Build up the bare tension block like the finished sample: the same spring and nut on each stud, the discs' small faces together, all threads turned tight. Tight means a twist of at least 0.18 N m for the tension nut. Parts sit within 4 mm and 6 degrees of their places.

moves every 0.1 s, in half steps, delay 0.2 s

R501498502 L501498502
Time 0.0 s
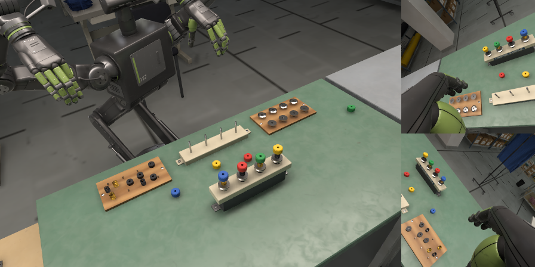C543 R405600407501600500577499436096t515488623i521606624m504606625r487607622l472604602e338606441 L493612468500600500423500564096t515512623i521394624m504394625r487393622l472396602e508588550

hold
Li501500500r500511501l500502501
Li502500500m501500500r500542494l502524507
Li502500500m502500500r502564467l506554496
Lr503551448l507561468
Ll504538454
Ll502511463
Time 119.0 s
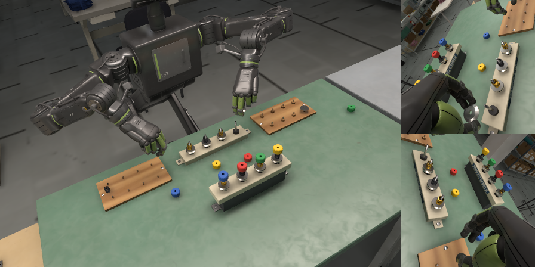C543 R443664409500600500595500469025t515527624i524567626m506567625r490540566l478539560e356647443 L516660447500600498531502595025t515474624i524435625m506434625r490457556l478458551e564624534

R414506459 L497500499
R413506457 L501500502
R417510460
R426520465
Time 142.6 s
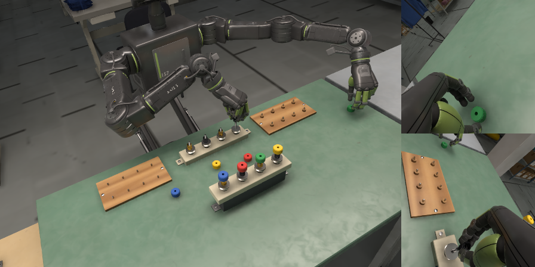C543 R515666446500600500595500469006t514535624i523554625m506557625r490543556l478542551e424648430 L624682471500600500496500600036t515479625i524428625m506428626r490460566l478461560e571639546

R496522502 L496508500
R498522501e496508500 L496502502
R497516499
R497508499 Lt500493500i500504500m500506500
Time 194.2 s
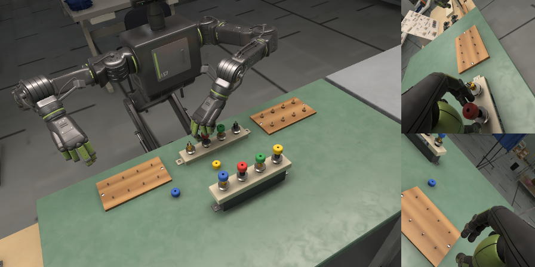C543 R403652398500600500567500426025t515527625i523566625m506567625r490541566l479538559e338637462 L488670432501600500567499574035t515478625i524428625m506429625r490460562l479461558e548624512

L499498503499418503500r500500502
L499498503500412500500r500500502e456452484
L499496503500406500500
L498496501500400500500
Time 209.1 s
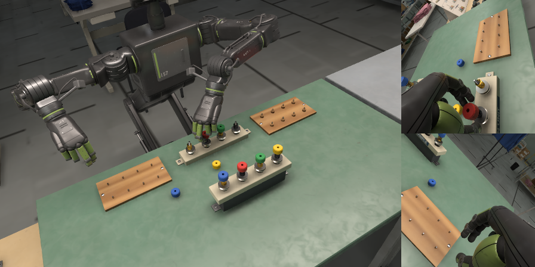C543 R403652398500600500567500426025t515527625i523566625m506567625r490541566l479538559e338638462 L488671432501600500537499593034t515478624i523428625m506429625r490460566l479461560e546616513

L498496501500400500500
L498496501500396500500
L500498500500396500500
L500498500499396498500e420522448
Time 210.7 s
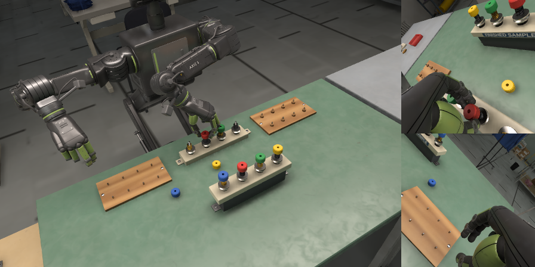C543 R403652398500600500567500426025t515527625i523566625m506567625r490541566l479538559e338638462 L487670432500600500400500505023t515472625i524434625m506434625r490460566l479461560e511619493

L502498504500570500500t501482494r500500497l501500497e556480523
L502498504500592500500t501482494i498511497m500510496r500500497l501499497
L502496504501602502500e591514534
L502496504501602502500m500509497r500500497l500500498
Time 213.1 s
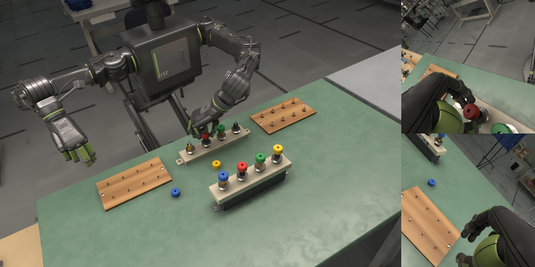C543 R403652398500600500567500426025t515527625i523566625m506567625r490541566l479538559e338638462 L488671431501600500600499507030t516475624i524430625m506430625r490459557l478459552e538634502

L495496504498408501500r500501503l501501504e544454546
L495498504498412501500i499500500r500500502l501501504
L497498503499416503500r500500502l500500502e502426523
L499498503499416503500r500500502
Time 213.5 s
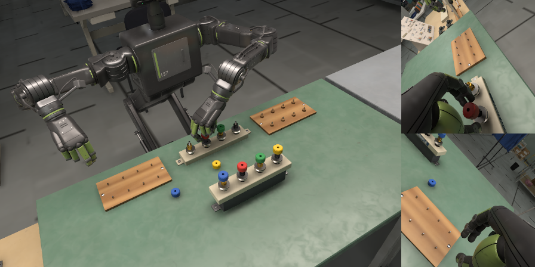C543 R403652398500600500567500426025t515527625i523566625m506567625r490541566l479538559e338638462 L488671432501600500572499569035t515478624i524429625m506428625r490460563l479461558e548625511

L502496504501416502500r500500502l500500501
L499496503500414500500e460452489
L498498501500408500500
L498498501498404501500
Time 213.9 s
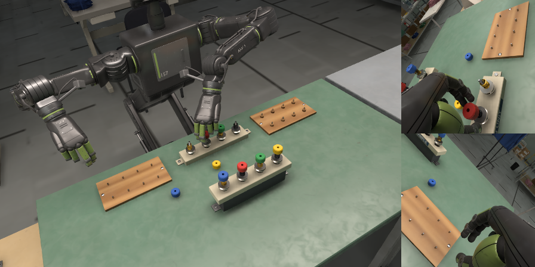C543 R403652398500600500567500426025t515527625i523566625m506567625r490541566l479538559e338638462 L488671432500600500519499598035t515478624i523428625m506428625r490460565l478461559e543611512

L498496501498400501500e419464464
L499496503500396500500e418494453
L498496501500396500500e430544441
L498500501500398500500e440578439
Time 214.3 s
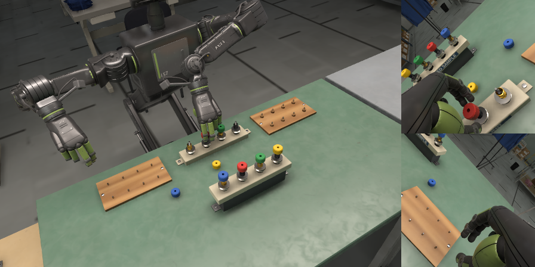C543 R403652398500600500567500426025t515527625i523566625m506567625r490541566l479538559e338638462 L488670432500600500449500586035t515478624i523428625m506428625r490460566l478461560e529606505

L501500502500404500500
L502500504501416502500t500495500i500504500m500504500
L500500504501436502500
L498500505502458499500i500504500m500504500
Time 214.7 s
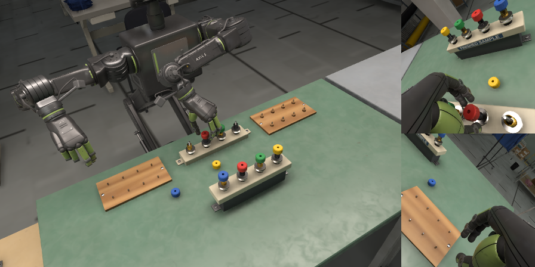C543 R403652398500600500567500426025t515527625i523566625m506567625r490541566l479538559e338638462 L487670432500600499405500531035t515478624i523429625m506428625r490460566l478461560e516617495

L500500504502480499500t500496500i500504500m500504500
Lt500496500i500504500m501504500
Lt500496500i500504500m501504500
Lt500501500i500499500m500504500
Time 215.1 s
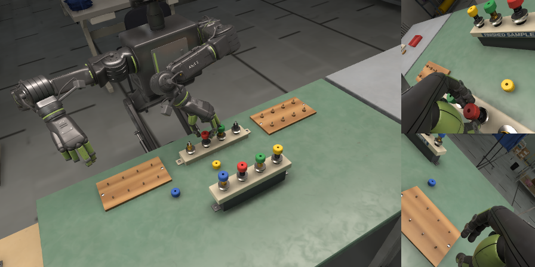C543 R403652398500600500567500426025t515527625i523566625m506567625r490541566l479538559e338638462 L487671432500600500400500505024t515472624i523434625m506434625r490460566l478461560e510619493

L501498502500506500500t500493498i500503499m500502499
L501498502500526500500t501483495i499508498m499506497r500499498l501500498
L501498502498550501500t502476492i499511497m499509496r500500497
L502496504499580503500t501481494i499509498m500508497r500500497l501500497
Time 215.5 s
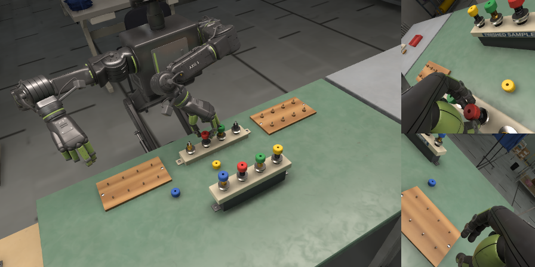C543 R403652398500600500567500426025t515527625i523566625m506567625r490541566l479538559e338638462 L487671432500600500400500509021t516471624i524435625m506436625r490460566l478461560e512619493

L502498504501602502500t502480493i499510497m500509497r500500497
L502498504500610500500t502478492i498511496m500510496r500500497l501500497e594520535
L502496504500610500500t502475491i498512496m500511496r500500497
L502498504500612500500i498513496m500512495r500500497l500500498
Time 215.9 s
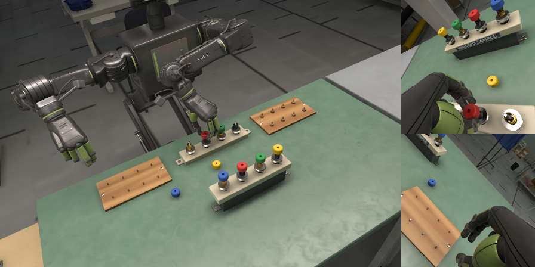C543 R403652398500600500567500426025t515527625i523566625m506567625r490541566l479538559e338638462 L487671432500600500432500573019t516470624i524435625m506436625r490460561l479461556e530619500

L502498504500610500500t502474490i498514496r500499497l500500498
L502498504500602500500m499512495l500500498e557536536
L501498502501596502500r500499498l500499498
L501498502501590502500t499475490i497515495
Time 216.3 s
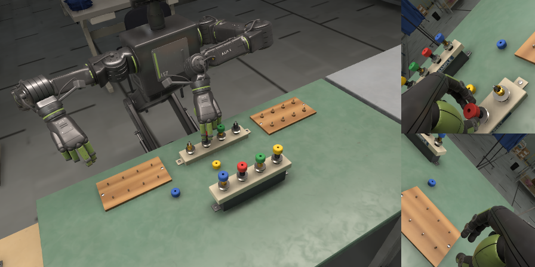C543 R403652398500600500567500426025t515527625i523566625m506567625r490541566l479538559e338638462 L488671432501600500496500600019t518469624i524435625m507436625r490460558l479461554e546626509

L501498502501584502500
L499498503500572500500t497475490r499499499l500499499
L500498504500558500500e492516491
L500498504500552500500
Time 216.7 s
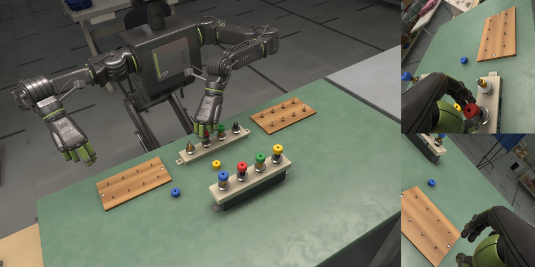C543 R403652398500600500567500426025t515527625i523566625m506567625r490541566l479538559e338638462 L488671432500600500561500579018t520469624i523435625m505438624r490459557l478460552e549634510

L500498504500548500500t495475490r500498499l500499499
L500498504500538500500
L498498505499526498500t493475490m501509496
L499498507499520498500
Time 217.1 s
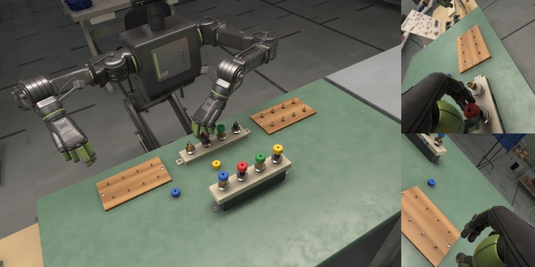C543 R403652398500600500567500426025t515527625i523566625m506567625r490541566l479538559e338638462 L488671431499600500582501558018t520469624i523434625m505438624r490457556l478458551e546637507

L499498507502518499500
L499498507502518499500t492475490
L499498507499518498500
L499498507499518498500t491475490
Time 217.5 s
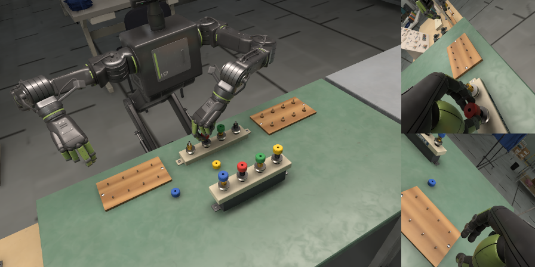C543 R403652398500600500567500426025t515527625i523566625m506567625r490541566l479538559e338638462 L488671431499600500589501546018t520469624i523434625m506438624r490457555l478458551e544639506

L499498507502518499500
L501498506502518499500t490475490
L501498506501518497500
L501498506501518497500t489475490i499516495e485490491
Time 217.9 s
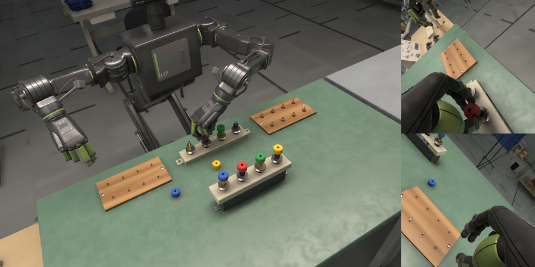C543 R403652398500600500567500426025t515527625i523566625m506567625r490541566l479538559e338638462 L488671431499600500594501534018t520469624i523434625m506438624r490457555l478458551e542639504

L501498506502518499500
L501498506499516498500
L501498506499514498500
hold
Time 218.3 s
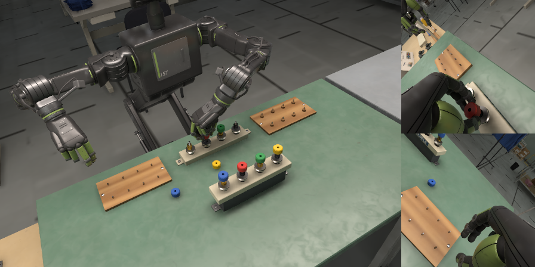C543 R403652398500600500567500426025t515527625i523566625m506567625r490541566l479538559e338637462 L488671431499600500597501525018t518469624i524434625m506438624r490457555l478458551e540638502

Lt490475490
hold
L502498504500500500500
hold
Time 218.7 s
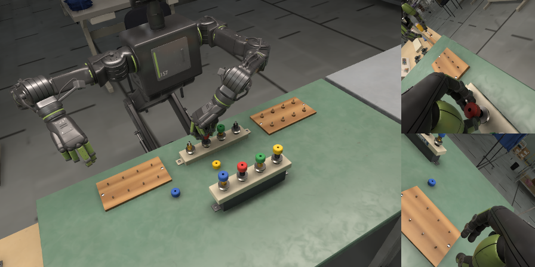C543 R403652398500600500567500426025t515527625i523566625m506567625r490541566l479538559e338637462 L488671431499600500598501521018t518469624i524434626m506438624r490457555l478458551e539638502

hold
hold
Lt490475490
R506498504t500494500i500506500m500505500e505516491 Lt495488496i499508498m500504498
R516500506 L500498504500504500500t501500500i500501500m500501500
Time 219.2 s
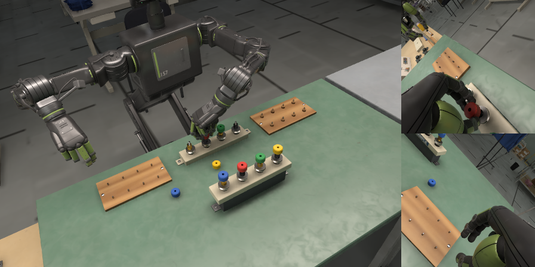C543 R403652398500600500567500426025t515527625i523566625m506567625r490541566l479538559e338637462 L488671431499600500598501522018t517469624i524434626m506438624r490457555l478458551e539639502

R532504508 L500496504t500502500i500498500m500498500
R552504510 L500496504500502500500t500504500i500496500m500496500
R574510514 L502494504t498508500i500492500m500491500r500501502l500501501
R588514516500498500500 L502488504t497509500i500494500m501490501r500504504l501503503
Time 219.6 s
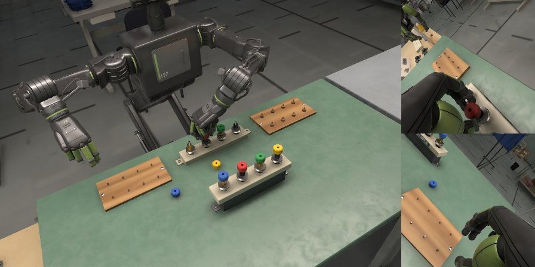C543 R407653398500600500567500426035t515521625i523572625m506572625r490541566l479538559e341640458 L488670431499600500598501521022t518471624i524432626m505437625r490457555l478458551e539639501

R597518516500494500500 L502476504t498505500i499498500m501494501r500501505l500501504
R599518516500492500500 L503460503r500501503l501501503
R599516518500492500500 L516452511r500500506l501501506
R599514518500492500500 L533450525
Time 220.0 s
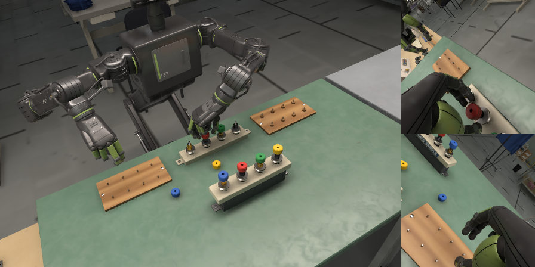C543 R427657401500600500569500428036t515521625i523572625m506572625r490541566l479538559e351644447 L488667431499600500598501520037t516479624i524427626m506427625r490459560l478460554e538637501

R599514518500492500500 L553460536499494498500r500501505
R599516516500492500500 L564478542499488498500r500500502e553494542
R599516516497492499500e569510463 L568490545500480500500e563500553
R597516516497492499500 L566494545501472502500e564502561
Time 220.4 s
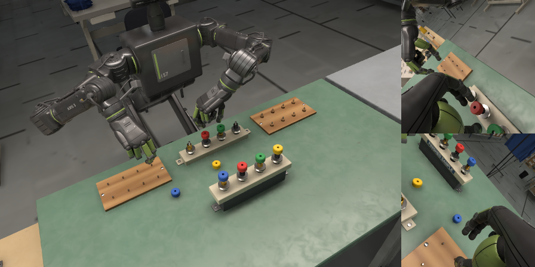C543 R448661404499600501573501432036t515521625i523572625m506572625r490541566l479538559e367648436 L496658436500600499597500523037t516479624i523427626m506427625r490460566l479461559e546634508

R597516516499492498500 L566494545500466500500
R597518516500492500500 L568494545500464500500
R597518516500492500500 L567494543500464500500
R597514516499492498500 L567492543500464500500
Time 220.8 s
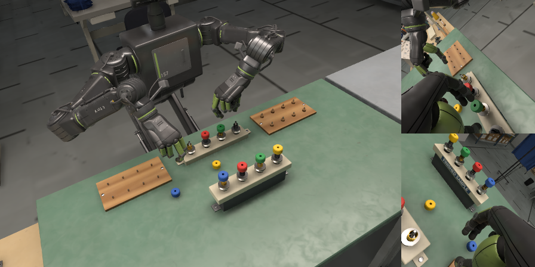C543 R469665407500600500577500436036t515521625i523572625m506572625r490541566l479538559e384650430 L511657446500600499590501544037t516479624i523427626m506427625r490460566l479461559e559635522

R592520516499492498500 L566494545500466500500e538496571
R581530515500492500500 L566494545500466500500e533496571
R558536512498494501500 L566492545500464500500e528498569
R531532506497494499500 L567490543500464500500e523496567
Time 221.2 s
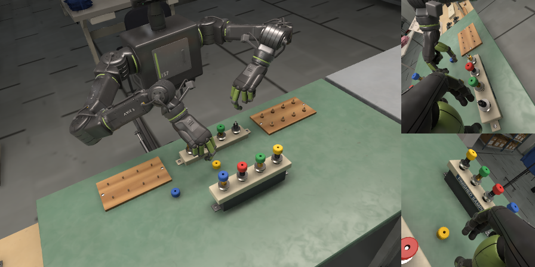C543 R490669410500600501581501441036t515521625i523572625m506572625r490541566l479538559e401652428 L525657455500600499575501566037t516479624i523427626m506427625r490460566l479461559e568635538

R511528504499494498500 L567494543502464499500e519498568
R501518502 L564492542502464499500e515498563
R498508501499496498500 L564494542500466500500e511498561
L565494544500466500500
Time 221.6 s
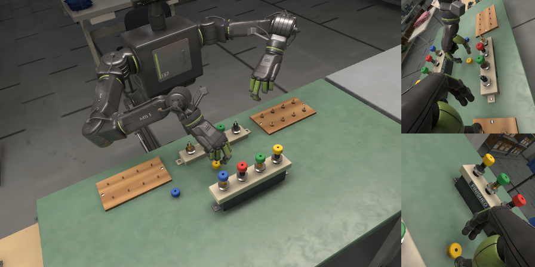C543 R496676412500600500583500445036t515521625i523572625m506572625r490541566l479538559e404655428 L540655464500600499555501584037t516479624i523427626m506427625r490460566l479461559e572634553

R498498501500500500500 L565492544500464500500
L564492542500464500500
L566494541502464499500
L564494542502464499500
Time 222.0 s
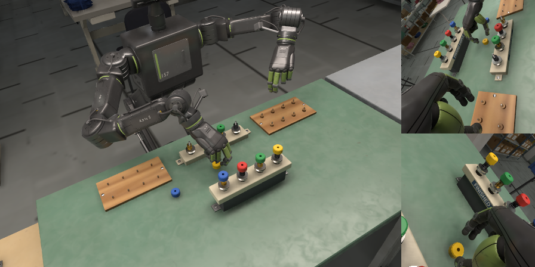C543 R496677412500600500584500446036t515521625i523572625m506572625r490541566l479538559e404656428 L555654473499600499531501595037t516479624i523427626m506427625r490460566l479461559e574634566

L562492541499464498500
L559492540499466498500
L549494533502466499500
L534494522502468499500
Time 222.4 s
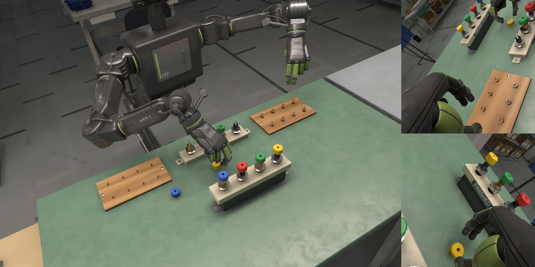C543 R496677411500600500584500446036t515521625i523572625m506572625r490541566l479538559e404656428 L569653482500600499504501600037t516479624i523427626m506427625r490460566l479461559e573635577

L519496513500472500500e497494514
L510496509500480500500e498492510
L504496505499488498500
hold
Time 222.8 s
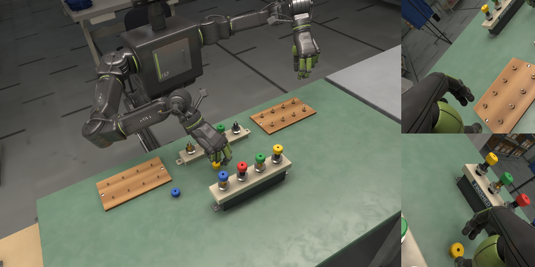C543 R496677411500600500584500446036t515521625i523572625m506572625r490541566l479538559e404656428 L576653486499600500482500598037t516479624i523427626m506427625r490460566l479461559e573634580

hold
hold
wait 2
R496498500 L493498499
R493498499
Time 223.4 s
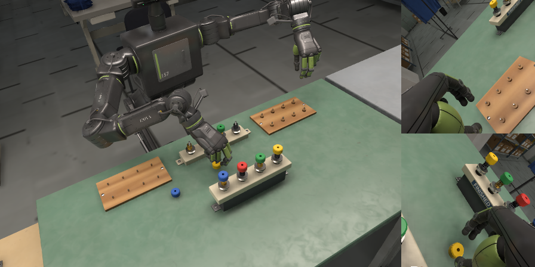C543 R496677411500600500584500446036t515521625i523572625m506572625r490541566l479538559e404656428 L577652487500600499479501598037t516479624i523427626m506427625r490460566l479461559e572634581

hold
hold
R498500501
R496504502
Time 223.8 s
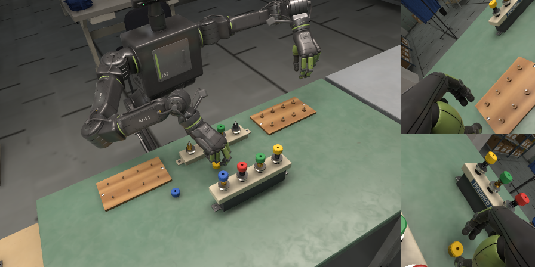C543 R496677411500600500584500446036t515521625i523572625m506572625r490541566l479538559e403656428 L576652486500600500479500598037t516479624i523427626m506427625r490460566l479461559e573634580

R496510502
R497520503
R497528503
R496524502
